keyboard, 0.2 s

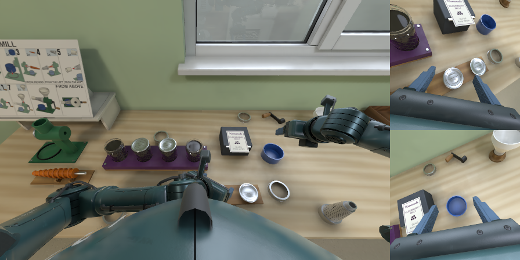R 339 389 343, 13 80 59, 98 0 -21, 80. L 69 465 199, 44 77 46, 82 -13 -56, 86. Base. Head 0 47. Camera 563, 0 73 68, 100 0 0

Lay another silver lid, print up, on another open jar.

L> d1 f6 s8 i2 e5 j3
